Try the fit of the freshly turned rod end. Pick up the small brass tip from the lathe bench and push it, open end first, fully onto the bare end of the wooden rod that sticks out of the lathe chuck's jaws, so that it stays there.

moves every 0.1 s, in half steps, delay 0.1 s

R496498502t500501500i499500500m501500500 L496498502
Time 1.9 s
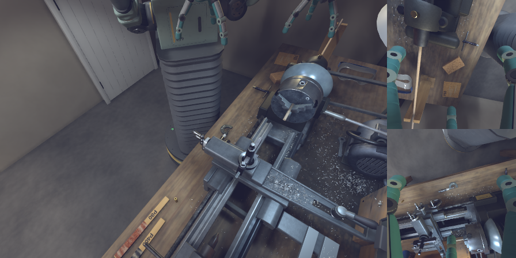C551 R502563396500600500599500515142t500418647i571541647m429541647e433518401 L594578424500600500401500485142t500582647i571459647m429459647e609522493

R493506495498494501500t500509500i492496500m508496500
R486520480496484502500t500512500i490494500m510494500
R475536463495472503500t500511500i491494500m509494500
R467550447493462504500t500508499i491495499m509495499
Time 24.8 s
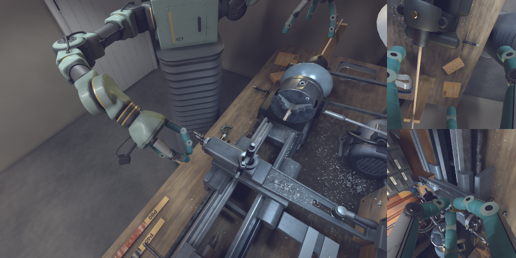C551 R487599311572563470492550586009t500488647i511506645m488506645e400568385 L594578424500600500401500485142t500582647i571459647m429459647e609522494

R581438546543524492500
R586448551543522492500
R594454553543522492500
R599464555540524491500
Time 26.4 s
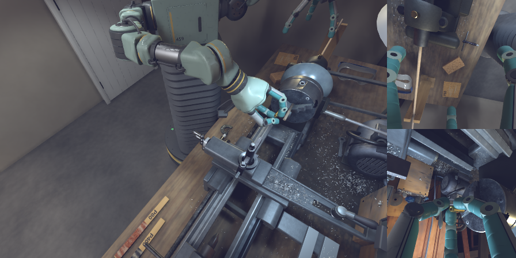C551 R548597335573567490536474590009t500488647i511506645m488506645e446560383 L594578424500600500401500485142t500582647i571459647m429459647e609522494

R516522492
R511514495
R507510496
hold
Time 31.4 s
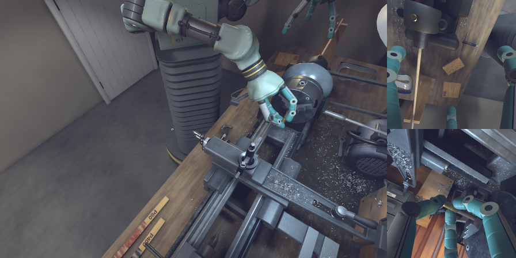C551 R555602338553572456562502578013t500482649i511505645m488505645e460543392 L594578423500600500401500485142t500582647i571459647m429459647e609522494

R503498510
R498500501
R493500495 L499498503
R491498496
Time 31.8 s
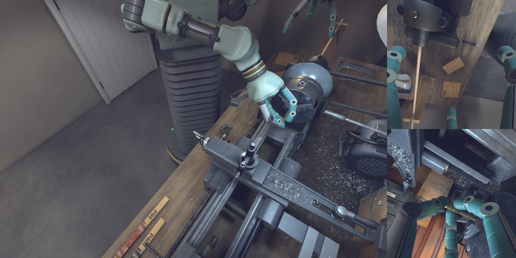C551 R555602337554572456562502579011t500485647i511506645m488506645e460544392 L594578424500600500401500485142t500582647i571459647m429459647e609522495

R493496499
R495494503 L497496504
Rt500491505
R496494509t500482509
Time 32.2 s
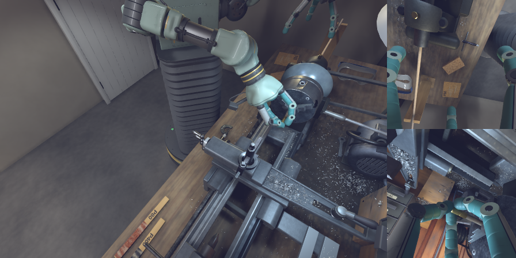C551 R553603334554572457561502579003t500496642i510507645m489507645e458546390 L594578424500600500401500485142t500582647i571459647m429459647e609522494

R496494511t500478509
R496496504t500488505i498501499m502501499
Rt500504498m503501499
Rt500507497m502501499
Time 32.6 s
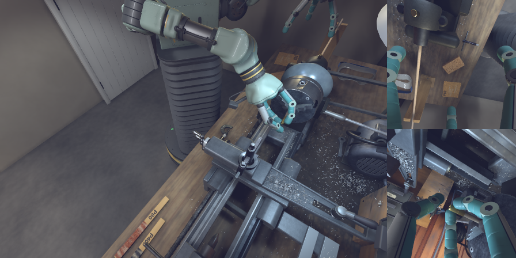C551 R554602336554572457561501579015t500478651i511506645m488506645e458546390 L595578425500600500401500485142t500582647i571459647m429459647e609522494

R495496503t500502499i499500500m501500500
R496494504t500494502i501499500m499499500
R493490508t500492502i502500500m498500500
R491488509t500493501i503501500m497501500
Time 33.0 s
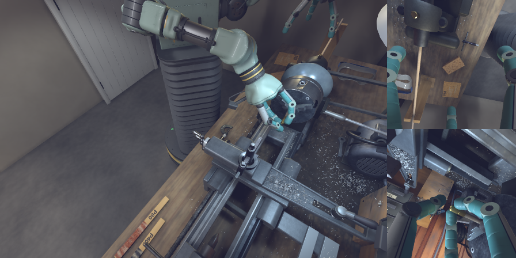C551 R553602335554572457561501579015t500480650i511507645m487507646e458546390 L594578424500600500401500485142t500582647i571459647m429459647e608522494

R485480514t500494500i504502500m496502500
R479472522t500495498i508505501m493505501
R471460530t500499497m495504501
R463448537t500502497i505503502
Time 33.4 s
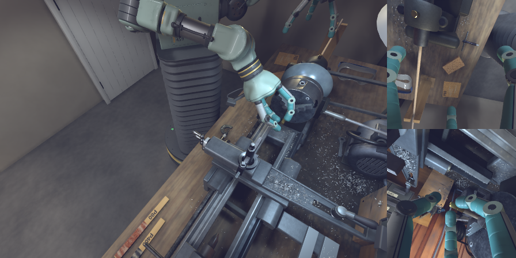C551 R552601337554572457561501579024t500473651i514508645m484508646e456543391 L594578424500600500401500485142t500582647i571459647m429459647e609522494

R456442538t500504498m498502500
R454440539i501501501m499501500
R461448533 L496498502
R469458527
